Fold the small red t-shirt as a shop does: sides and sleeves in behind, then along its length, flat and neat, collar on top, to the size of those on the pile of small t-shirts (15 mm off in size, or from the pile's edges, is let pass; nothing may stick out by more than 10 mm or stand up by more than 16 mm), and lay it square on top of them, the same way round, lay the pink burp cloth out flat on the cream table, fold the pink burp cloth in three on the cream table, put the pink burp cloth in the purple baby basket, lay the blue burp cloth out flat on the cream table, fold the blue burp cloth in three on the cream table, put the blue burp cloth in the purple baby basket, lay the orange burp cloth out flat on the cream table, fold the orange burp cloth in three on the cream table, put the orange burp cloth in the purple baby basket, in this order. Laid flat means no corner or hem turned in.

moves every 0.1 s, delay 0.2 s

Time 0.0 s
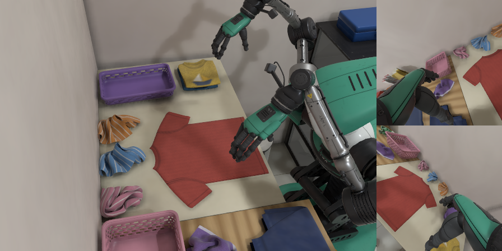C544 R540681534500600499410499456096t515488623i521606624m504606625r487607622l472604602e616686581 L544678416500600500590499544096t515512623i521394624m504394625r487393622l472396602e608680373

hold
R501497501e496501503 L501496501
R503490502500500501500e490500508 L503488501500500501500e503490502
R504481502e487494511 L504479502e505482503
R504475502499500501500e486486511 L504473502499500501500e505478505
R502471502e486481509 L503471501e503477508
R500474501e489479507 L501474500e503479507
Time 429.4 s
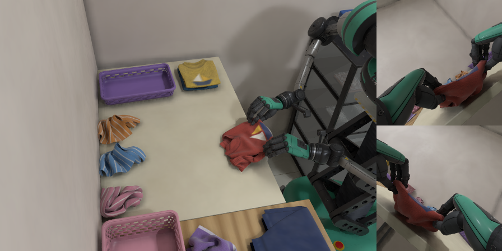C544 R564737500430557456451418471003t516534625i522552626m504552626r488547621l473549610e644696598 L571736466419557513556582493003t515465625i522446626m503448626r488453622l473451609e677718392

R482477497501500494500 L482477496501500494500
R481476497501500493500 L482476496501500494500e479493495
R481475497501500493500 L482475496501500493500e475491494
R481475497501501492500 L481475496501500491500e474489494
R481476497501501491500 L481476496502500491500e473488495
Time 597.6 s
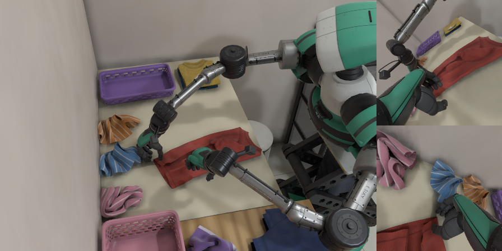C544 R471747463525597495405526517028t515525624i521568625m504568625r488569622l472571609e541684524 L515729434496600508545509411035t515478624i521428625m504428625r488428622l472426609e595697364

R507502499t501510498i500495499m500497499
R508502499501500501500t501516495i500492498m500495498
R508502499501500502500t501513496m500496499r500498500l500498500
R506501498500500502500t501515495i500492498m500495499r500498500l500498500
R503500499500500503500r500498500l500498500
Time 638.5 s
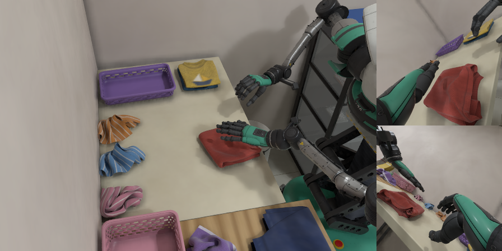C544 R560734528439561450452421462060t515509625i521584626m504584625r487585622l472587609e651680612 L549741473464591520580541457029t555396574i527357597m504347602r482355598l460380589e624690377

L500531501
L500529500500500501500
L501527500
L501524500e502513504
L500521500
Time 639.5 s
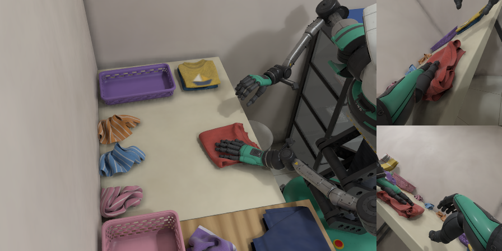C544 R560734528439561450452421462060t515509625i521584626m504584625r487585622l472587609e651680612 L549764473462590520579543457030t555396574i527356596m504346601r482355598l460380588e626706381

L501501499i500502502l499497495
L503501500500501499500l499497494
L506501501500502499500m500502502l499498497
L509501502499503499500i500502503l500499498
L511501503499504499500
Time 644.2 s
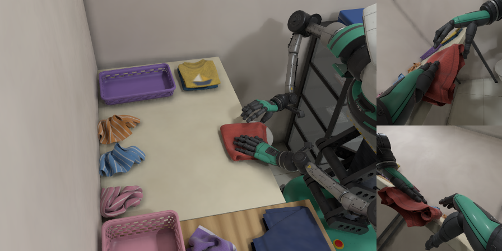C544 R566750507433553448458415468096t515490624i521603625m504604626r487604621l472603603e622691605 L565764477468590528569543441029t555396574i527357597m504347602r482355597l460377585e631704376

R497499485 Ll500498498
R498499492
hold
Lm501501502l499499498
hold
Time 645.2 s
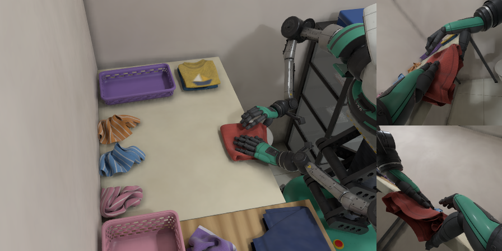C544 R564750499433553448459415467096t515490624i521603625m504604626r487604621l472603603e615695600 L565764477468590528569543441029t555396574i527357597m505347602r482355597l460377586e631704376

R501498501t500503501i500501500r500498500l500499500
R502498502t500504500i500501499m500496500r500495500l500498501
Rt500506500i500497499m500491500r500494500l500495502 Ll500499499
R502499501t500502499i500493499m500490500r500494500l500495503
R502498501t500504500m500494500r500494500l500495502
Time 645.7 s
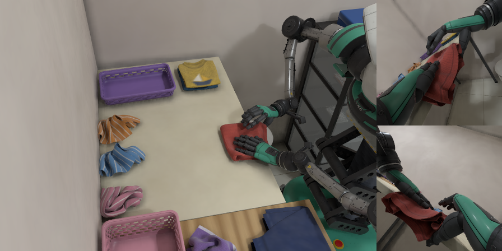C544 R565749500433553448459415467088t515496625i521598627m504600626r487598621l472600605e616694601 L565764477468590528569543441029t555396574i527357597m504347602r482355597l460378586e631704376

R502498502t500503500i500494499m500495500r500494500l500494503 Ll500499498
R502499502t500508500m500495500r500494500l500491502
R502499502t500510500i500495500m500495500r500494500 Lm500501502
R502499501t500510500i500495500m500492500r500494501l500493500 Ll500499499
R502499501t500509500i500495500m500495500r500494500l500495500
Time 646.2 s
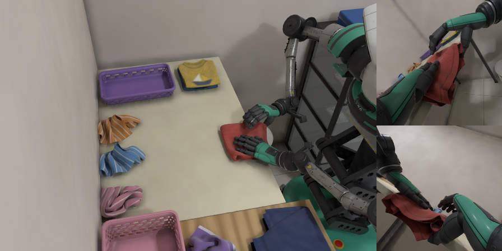C544 R566748500433553448458415467069t515504625i521588625m504589626r487589621l472588609e617694602 L565764477468590528569543441029t555396574i527357597m504347602r482355597l461378586e631704376

R502499501t500509500i500492500m500492500r500492500l500494500 Lm501502502
R503499501t500507500i500495500r500495500l500494500 Lm501501501l499499498
R503500501i500492500m500491500r500492500l500494500
R502500502t500503500i500495500m500494500r500495500l500494500
R502500502t500507500i500492500m500492500r500492500l500494500 Ll500499499
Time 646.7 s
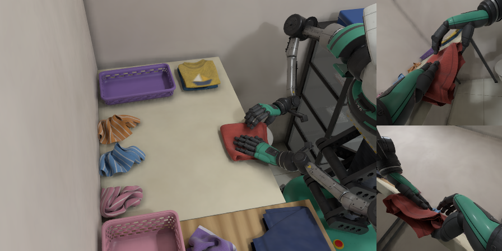C544 R567748501433553448458415467046t515517625i521579625m504579626r487579621l472578609e618693602 L565764477468590528569543441030t555396574i527357597m504346602r482355597l460377585e631704376

R502500502t500504500m500494500r500495500l500494500 Ll500498498
R502501502t500507500i500492500m500491500r500492500l500494500 Lm500502502l500499498
R502501502m500494500r500495500l500495500 Ll500499498
R502501501t500509500i500492500m500494500r500492500l500495500
R502501501t500506500m500494500r500495500l500495500 Ll500499498
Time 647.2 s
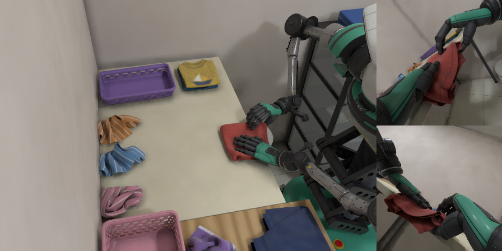C544 R568748502433553448458415467028t515524625i521568625m504566626r487568621l472569609e619693603 L565764477468590528569543441029t555396574i527357597m504347602r482355597l460377586e631704376

R502501501t500506500i500494500m500494500r500495500l500495500
R502501502t500506500i500494500m500494500r500495500l500495500 Li500502503l499498497
Rt500506500i500494500m500494500r500495500l500495500
Rt500507499i500494499m500493499r500495500l500495500 Ll499497496
Rt500507499i500493500m500493499r500495500l501495500 Ll499497495
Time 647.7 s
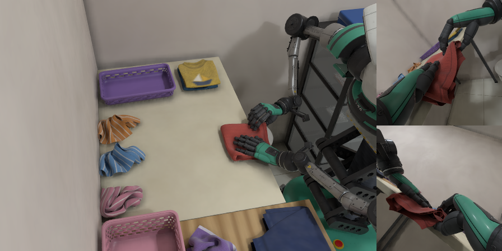C544 R569749503433553448458415467010t515534625i521559626m504558626r487560622l472561609e620693603 L565764477468590528569543441030t555396574i527356597m504347602r482355597l460378587e631704376

Rt500508499i500493499m500492498r500495500l501495500
Rt500503499i500492499m500492499r500494500l500495500 Ll500499498
Rt500508498m500496498r500493500l500494500 Ll500499499
Rt501518494i499489496m501493496l500495500
Rt502527490i498485494m501491495r500496499
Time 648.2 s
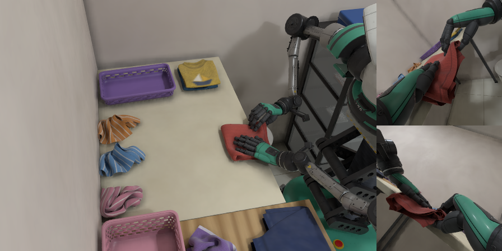C544 R569749503433553448459415468006t515534626i522555627m503554628r487552622l472553609e620693603 L565764477468590528569543441029t555396574i527357597m504347602r482355597l460378586e631704376

Rt503531488i498484493m501490495 Ll500499498
hold
Lm501501501
Ll500499499
hold
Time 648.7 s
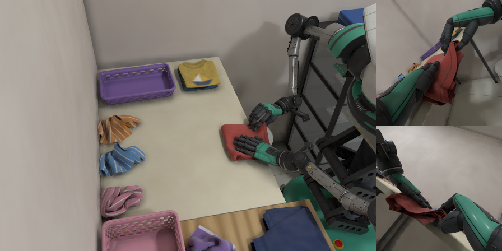C544 R569748503433552447459415468003t515537625i520555627m503554627r487549622l472549609e620693603 L565764477468590528569543441030t555396574i527356597m504347602r482355597l460378586e631704376

hold
Lm500502502l499499498
hold
L500493500
L500482500i500502502l500499499
L500475500500499500500
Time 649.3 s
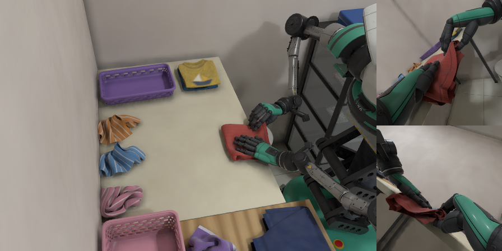C544 R569749503433552447459415468003t515537625i520555627m503554627r487549622l472549609e620693603 L565763477468590528569543441029t555396574i527357597m505347602r482355597l460378586e631704376

R501501501 L501474499500498501500i500499499m500499499l500498498
L501475497501495503500i500498498l500499498
L501476494503491506500
L502476490504489507500
L503477484504488508500i500500499l500499499e517506491
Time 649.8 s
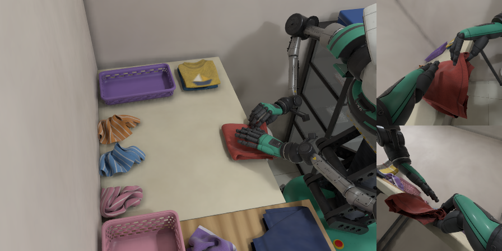C544 R569749503433552447459415468003t515537625i520555627m503554627r487549622l472549609e620693603 L565751476463589527571545446029t555396574i527357598m505347602r482355597l460377586e632698373

L503478480505487509500e519505490
L503480478505486509500l499498498
R500501500 L503484477505486508500l499498498
L503487478504487508500
L505490480504488508500
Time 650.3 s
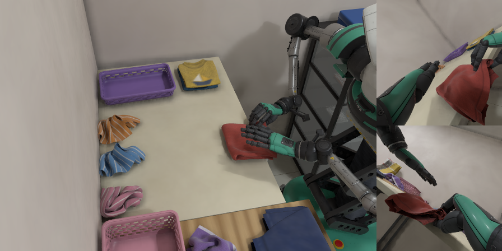C544 R569749503433552447459415468003t515537625i520555627m503554627r487549622l472549609e620693603 L567739466445580523573560467029t555396574i527357597m505347602r482355597l460377585e641702368

L508493483503489509500l500501500
L511495486502490509500l501501501
L513496488502491509500
L514498489501492508500
L515499490501492507500e508505500
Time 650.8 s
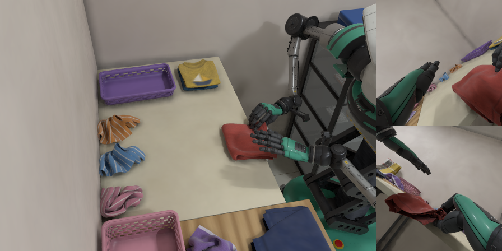C544 R569749503433552447459415468003t515537625i520555627m503554627r487549622l472549609e620693603 L570734456429569515567573486029t555396574i527357597m505347602r482355597l460377584e650706366

L511499494501494505500
L505499498
hold
hold
hold
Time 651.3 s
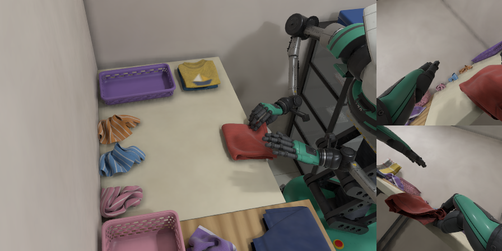C544 R569749503433552447459415468003t515537625i520555627m503554627r487549622l472549609e620693603 L575733453422562509561579493029t555396574i527357597m505347602r482355597l460377585e654709366

hold
Lt506504502i499502504m500500501
Lt521524515i498508510m500508508r501503503l500501501
Lt519554534i496523521m499525518r502512512l502504505
L500500500t492580545i495532522m499534519r504527520l505508510
Lt447590535i497524515m499532513r504529518l509514514
Lt447564517i498515507m500520506r503519510l509514512
Lt464534502m500513502r501513505
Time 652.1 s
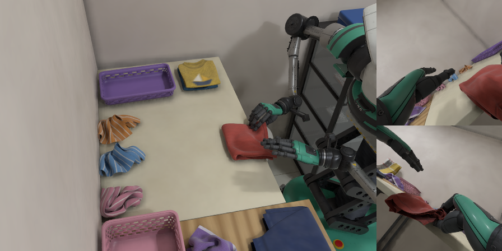C544 R569749503433552447459415468003t515537625i520555627m503554627r487549622l472549609e620693603 L575733453422562509561579493056t575446607i523379617m504370619r485368610l463381590e654709366

Lt486514497l503505504
L500500500t491505498i500499500m500504500r500506501l501503502
L503504502500500501500r500502500l501501501
L507508505500499503500t497499500i501500500m500502500r500502500l500501501
L509511508501498505500t499500500i500501500m500501500r500501500
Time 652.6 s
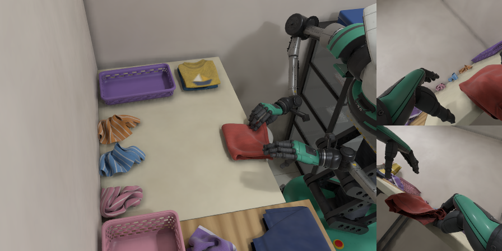C544 R569749503433552447459415468003t515537625i520555627m503554627r487549622l472549609e620693603 L575733453422562509561579493096t518511624i521396625m504394625r487393622l471396602e654709366

L509513509501497505500t500499501i500502501m500502500r500502500l500502501
L509514510500497505500t499500500i499500500m500501500r500501500l501500500
L508515511500497504500
L508516513500498503500i500499500
L508517514
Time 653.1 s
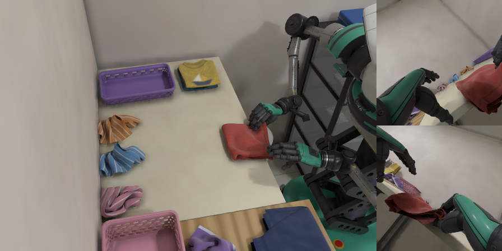C544 R569749503433552447459415468003t515537625i520555627m503554627r487549622l472549609e620693603 L579739457417555506555583496096t515511623i521396625m504396625r487396621l472398603e654716371

L507517516t501500500e493514514
L506518518e492514515
L503517519e492515517
L500515519
L495511519
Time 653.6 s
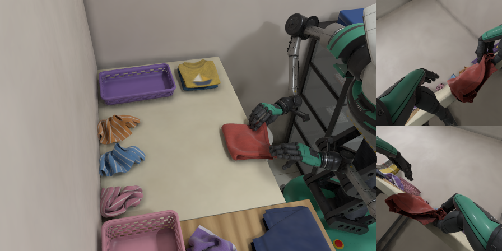C544 R569749503433552448459415468003t515537625i520555627m503554627r487549622l472549609e620693603 L583748465415553505553585497096t515511623i521397625m504396625r487396621l472397603e651725379

L490508519
L486505515
L485502509
L484499504
L483498502
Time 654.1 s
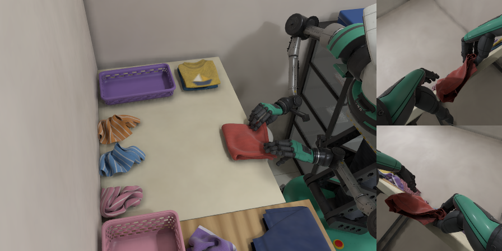C544 R569749503433552447459415468003t515537625i520555627m503554627r487549622l472549609e620693603 L580753474415553505553585497096t516511623i521397625m504396625r487396621l472397603e646732388

L482498500e490496501
L482497499
L486497498
L494498499
hold
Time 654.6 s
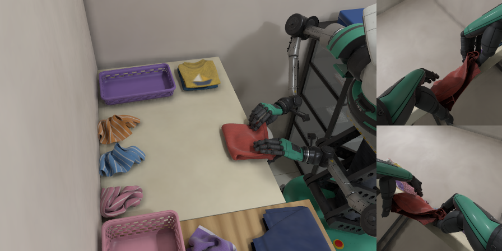C544 R569749503433552447459415468003t515537625i520555627m503554627r487549622l472549609e620693603 L570753475416553505553585497096t516511623i521397625m504396625r487396621l472397603e642731390

hold
hold
hold
L502499500t499497501i500502500m500503500r500503500l500502501
L503499500t499493502m500502500r500506500l500505503
L504499501t500496501m500502500r500502500l500501500
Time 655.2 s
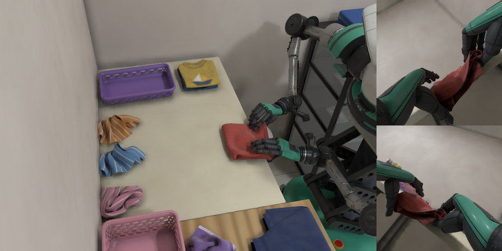C544 R569749503433552447459415468003t515537625i520555627m503554627r487549622l472549609e620693603 L569752475416553505553585497096t516511623i521397625m504396625r487396621l472397603e641731389

L504498501t500496500i500500499m500506500r500506500l500501501
L503498500i500498499l500501501
L503498499t500497499i500500498m500505500r500506500l500504502
L504498500t500496500i500503498m500505500r500505500l500507503
L504498500t500495500i500505498m500505500r500506500
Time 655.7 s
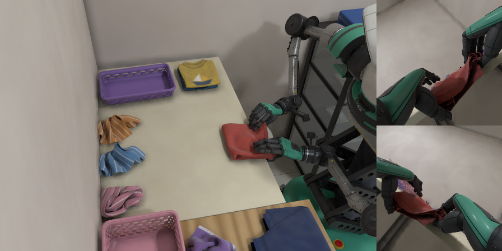C544 R569749503433552447459415468003t515537625i520555627m503554627r487549622l472549609e620693603 L571752475416553505553585497085t515503625i521404627m504403625r487404621l472400605e642731389

L503498500t500494500i500507499m500505500r500506500l500504502
L503498500t500493500m500505500r500506500l499504501
L503499500i501506500m500505500r500505500l499504500
L504499500t500493500i501506500m500507500r500505500l500504500
L504498499t500495500i500506500r500505500l500504500
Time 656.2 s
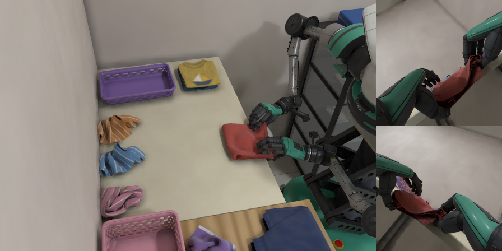C544 R569749503433552447459415468003t515537625i520555627m503554627r487549622l472549609e620693603 L573751475416553505553585497069t515495624i521412625m504411625r488413621l472412609e643731389

L503497499t500494500i500508500m500507500r500507500l500505500
L503498500t500490500m500510500l500505500
L503498500t500489500i500507500m500507500r500507500l500506500
L503498499t500489500i500510500m500509500r500510500l500510500
L503498499t500491500i500510500m500505500r500510500l500510500
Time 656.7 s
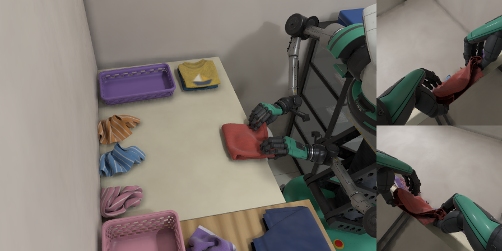C544 R569749503433552447459415468003t515537625i520555627m503554627r487549622l472549609e620693603 L575750475416553505553585497047t515485624i521422625m504423625r488422621l472420609e644731388

L502499499t500497500i500504500m500505500r500505500l500505500
Lt500497500i500503500m500505500r500503500l500503500
Lt500495499i500503500m500502500r500504500l500504500
Lt501485496i500508498m500503499r500505500l500505500
Lt502479494i499511497m500505498r500505500l500505500
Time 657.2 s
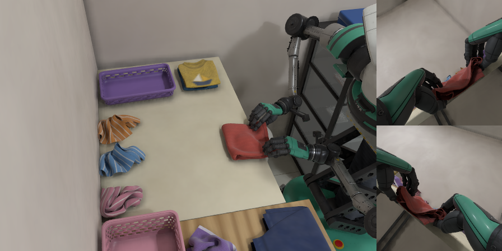C544 R569749503433552447459415468003t515537625i520555627m503554627r487549622l472549609e620693603 L575749474416553505553585497028t515475625i521432625m504431625r488432621l472430609e644731388

Lt501486496i499508498m500504499
Lt500497500i500503500r500503500l500503500
Lt500503501i500501500
Lt500504502m500501501r500503500l500502500
Lt499504502i500500501m500500501l501502500
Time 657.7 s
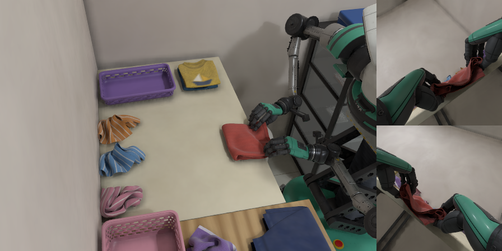C544 R569749503433552447459415468003t515537625i520555627m503554627r487549622l472549609e620693603 L575749474415553505553585497008t516461621i521440624m504436624r488439621l472437609e644731388

Lt499504502
Lr500502500l500502500
Li500501500m500501500r500502500l500502500
Lr500502500l500502500
hold
Lt500501500m500501500l500501500
Li500499500r500499500l500499500
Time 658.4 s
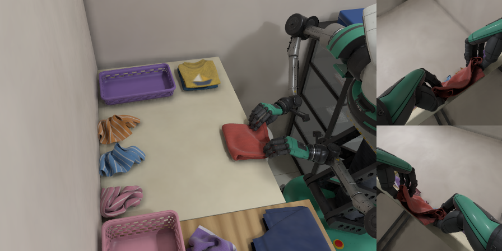C544 R569749503433552447459415468003t515537625i520555627m503554627r487549622l472549609e620693603 L575749474416553505553585497013t515467624i521440625m504437625r488443621l472441609e644731388

L499500499m500502500r500495500l500495500
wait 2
Lt500498500i500501500m500502500r500501500l500501500
L500500499t500496499m500501500r500505500l500505500
Lt501488496i500506498m500502499
Lt502481493i500510497m500505498
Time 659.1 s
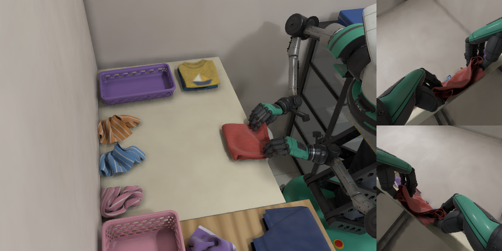C544 R569749503433552447459415468003t515537625i520555627m503554627r487549622l472549609e620693603 L575749474416553505553585497012t515467624i521440625m504439625r488439621l472437609e644731387

Lt502482494
L501500500t502485494i499509497r500501500l500501500
Lt502485494i499510496m500505498r500501500
L502500500i499511496r500502500l500502500
Lt502485494
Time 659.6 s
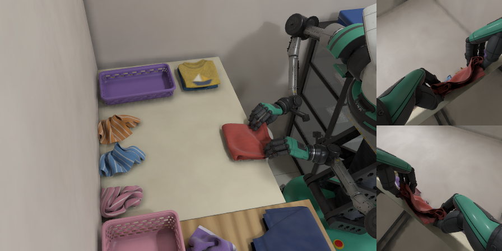C544 R569749503433552447459415468003t515537625i520555627m503554627r487549622l472549609e620693603 L575749474415553505553585497003t516459622i521441625m504440625r488444621l472442609e644731387

L501500500
hold
Lm501506498
Li500512496
hold
Lt502484494m500506498
Lr500501500
Ll500501500
Lt502484493i499513496
Lm500507498r500501500
Lt502483493
Lm500507497l500501500
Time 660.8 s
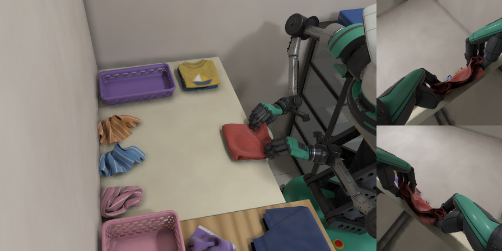C544 R569749503433552447459415468003t515537625i520555627m503554627r487549622l472549609e620693603 L576749474415553505553585497003t516459623i521441625m504441625r488446621l472444609e645731387

R499499500500501498500 L500498500i499513495m500507497r500501500
R499496500500501497500 L499495499501500498500t502482492e496496497
R498492501501500496500 L498491499501500496500
R497489501501500495500 L497489499501500495500m501507497
R497487500501500495500 L497487499501500495500
R497486500501500495500 L497486499501500495500
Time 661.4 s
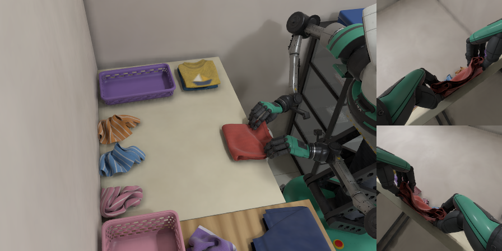C544 R569747503435556448455417467003t515537625i520555627m503554627r487549622l472549609e621692604 L575747473418556505556583498002t516459623i521441626m503442625r488448621l472445609e644729386

R497486500501500495500 L497486499501500495500
R498487500501500495500 L497487499501500495500
R498488500501500495500 L497488499501500495500
R498489500501500496500 L498490499501500496500
R499492500500500497500 L499493500500500497500
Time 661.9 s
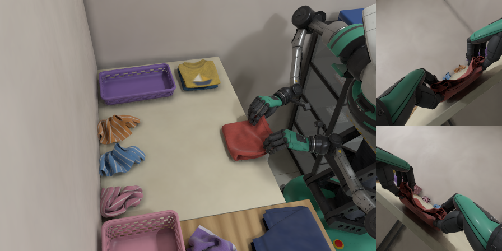C544 R568740503441563450447423465002t515537625i520555627m503554627r487548622l472549609e627687607 L574740473423564507564577499002t516459623i521441625m504442625r488448621l472445609e642727385

hold
L500499500i499513495
hold
hold
R495495498501500497500 L495494498501500498500
R489490497501500495500 L491490497501500495500
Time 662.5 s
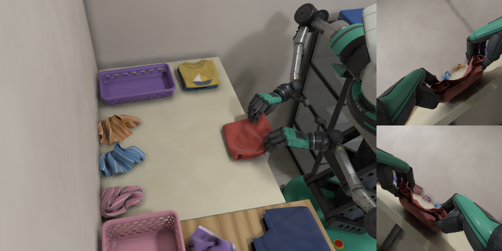C544 R567738503443565450444425465002t515537625i520555627m503554627r487548622l472549609e629685608 L573738473426567507567575500002t516459623i521441625m504442625r488448621l472445609e641727385

R487487496501500494500 L489488496501500494500e491489497
R488488496501500494500 L488488496501500494500
R488487496501500493500 L488487495501500494500
R487487496501500493500 L488487496501500494500
R486486496501500493500 L487486496501500494500
